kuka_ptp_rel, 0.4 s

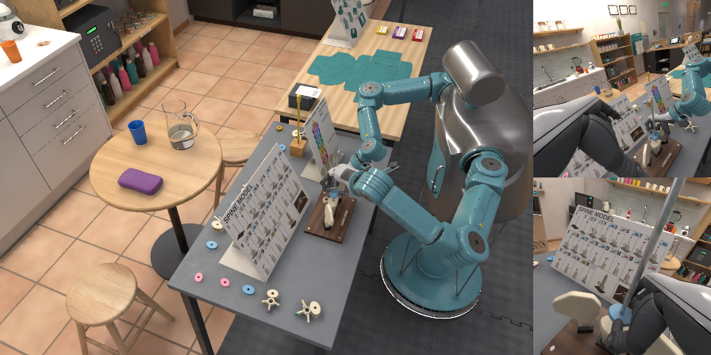R joints 92 4 -97 98 35 -79 125, 518 115 855, 10 42 -90, 97 -24 0, 16, tips 17 25 107, 17 69 108, 6 45 63. L joints 100 70 -56 90 122 -83 1, 490 306 1115, -22 -43 -88, -81 58 -8, 69, tips 15 11 123, 15 -103 125, 6 -43 74. Torso joints 217. Base. Camera 607 1154 1988, 11 -69 -71, -99 -12 -4

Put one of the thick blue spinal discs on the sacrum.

R: PTP_REL {A1 -3.35, A2 -0.51, A3 -2.43, A4 -2.55, A5 -3.71, A6 2.51, A7 1.08}
R: GRIP(13.0)
R: SET_thumb({thumb_x -0.5, thumb_y -4.5, thumb_z 1.5})
R: SET_index({index_x -0.9, index_y 4.0, index_z 2.3})
L: PTP_REL {A1 -0.11, A2 -0.02, A3 -0.06, A4 -0.05, A5 -0.01, A6 0.07, A7 -0.10}
L: GRIP(69.3)
